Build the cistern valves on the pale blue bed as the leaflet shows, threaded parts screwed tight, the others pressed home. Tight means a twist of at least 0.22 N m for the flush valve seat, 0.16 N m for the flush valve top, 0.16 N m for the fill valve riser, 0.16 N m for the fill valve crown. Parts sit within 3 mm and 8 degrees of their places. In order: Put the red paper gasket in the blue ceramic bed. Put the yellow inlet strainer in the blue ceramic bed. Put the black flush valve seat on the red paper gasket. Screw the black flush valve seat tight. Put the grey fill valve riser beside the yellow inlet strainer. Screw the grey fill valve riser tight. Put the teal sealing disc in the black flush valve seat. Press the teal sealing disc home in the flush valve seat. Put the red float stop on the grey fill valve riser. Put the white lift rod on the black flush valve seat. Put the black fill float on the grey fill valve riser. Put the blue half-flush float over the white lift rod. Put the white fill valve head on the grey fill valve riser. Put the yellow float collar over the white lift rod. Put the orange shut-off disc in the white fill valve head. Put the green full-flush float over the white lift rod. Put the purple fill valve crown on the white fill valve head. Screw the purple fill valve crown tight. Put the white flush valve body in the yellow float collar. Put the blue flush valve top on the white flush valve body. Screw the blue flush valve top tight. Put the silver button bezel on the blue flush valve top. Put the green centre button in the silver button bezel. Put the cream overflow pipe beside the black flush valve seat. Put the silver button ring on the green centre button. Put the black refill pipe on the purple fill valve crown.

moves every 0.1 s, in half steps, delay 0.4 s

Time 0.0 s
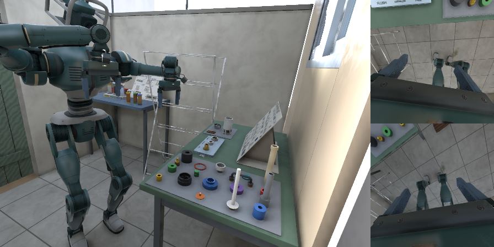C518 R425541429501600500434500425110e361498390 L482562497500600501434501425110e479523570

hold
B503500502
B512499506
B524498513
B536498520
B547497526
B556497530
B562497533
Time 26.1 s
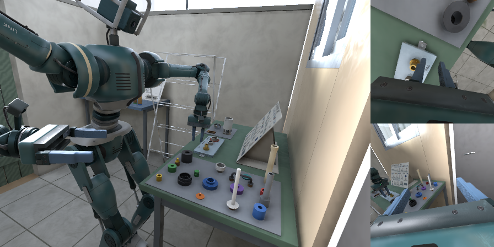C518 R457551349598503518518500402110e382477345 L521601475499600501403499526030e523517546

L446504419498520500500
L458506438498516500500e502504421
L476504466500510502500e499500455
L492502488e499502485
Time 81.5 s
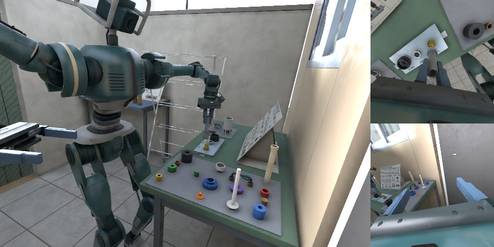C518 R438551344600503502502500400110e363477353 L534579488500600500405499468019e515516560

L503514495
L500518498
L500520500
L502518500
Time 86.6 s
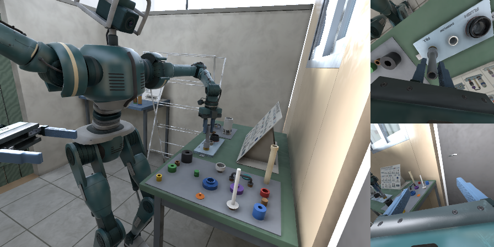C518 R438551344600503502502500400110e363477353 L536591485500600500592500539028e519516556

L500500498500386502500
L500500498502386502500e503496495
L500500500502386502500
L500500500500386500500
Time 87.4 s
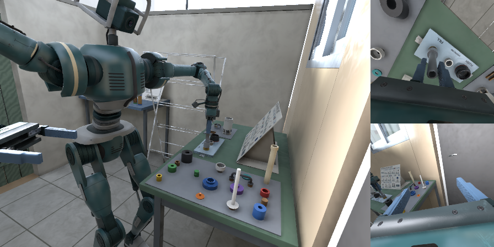C518 R438551344600503502502500400110e363477352 L536590485500600500493500600028e519516556

L500500500500386502500
L500500500500386502500
L500500500502386502500
L500500500502386502500e500496498
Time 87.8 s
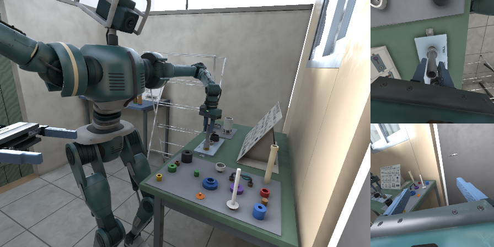C518 R438551344600503502502500400110e363477352 L536590485500600500422500563028e519516556

L500500500500386502500
L500500500500386500500
L500500500502386502500
L500500500502386502500
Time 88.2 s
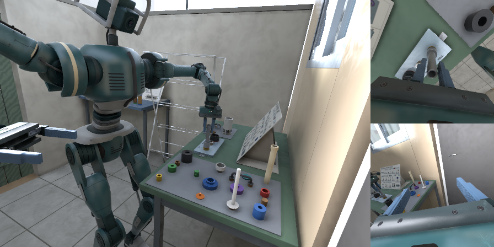C518 R438551344600503502502500400110e363477353 L536590485500600500401500486028e519517556

Re500500502 L500500500500386502500e500496500
L500500500500384500500
L500500500500386500500
L500500500500386502500
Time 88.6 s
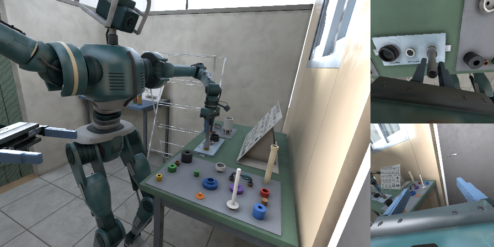C518 R438551344600503502502500400110e363477352 L536590485500600500443500418028e519517556

L500500500500386502500
L500500500500386502500
L500500500500386502500
Re502500500 L500500500502386502500e500494498
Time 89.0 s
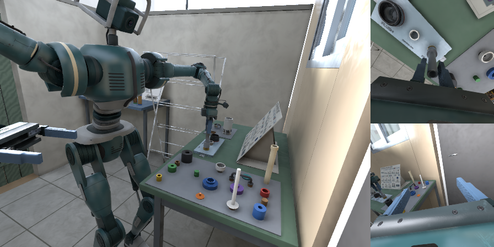C518 R438551344600503502502500400110e363477353 L536590485500600500521500402028e519516556

L500500500502392502500
L500500500500430500500
hold
L500500500500496500500
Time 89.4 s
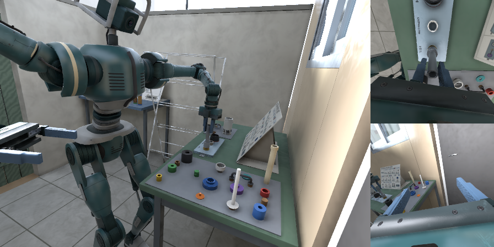C518 R438551344600503502502500400110e363477353 L536590485500600500586500449028e519517556

L500500498500500500472
hold
L500500500
hold
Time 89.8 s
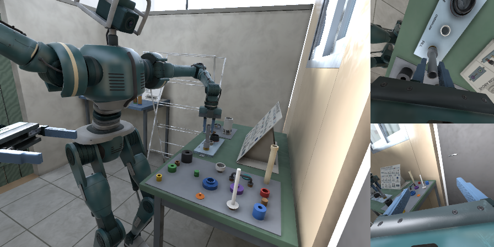C518 R438551344600503502502500400110e363477353 L536590485500600500599500488028e519517556

L500500500500508500500
L500500500500546500500
L500500500500588500500
L500500500500610498500
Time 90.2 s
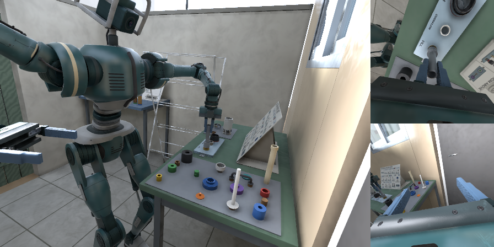C518 R438551344600503502502500400110e363477353 L536590485500600500599500488019e519517556

L500500500498614498500
L500500500498614498500e498496500
L500500500498614498500
L500500500498616498500
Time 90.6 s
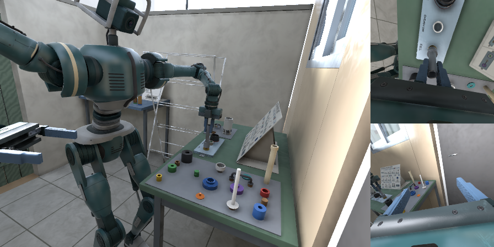C518 R438551344600503502502500400110e363477353 L536590485500600500586500449019e519517556

L500500500496616497500
L500500500496614497500
Re500500502 L500500500496614497500e497494504
L500500500496616497500
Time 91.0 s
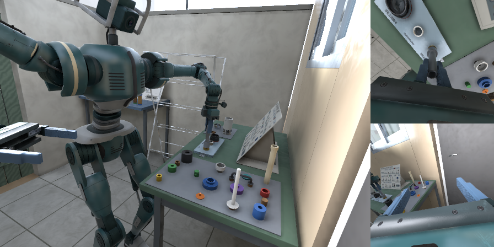C518 R438551344600503502502500400110e363477352 L536590485499600501521501402019e519516555

L500500500496616497500
L500500500496614499500
L500500500496614499500
L500500500496614499500
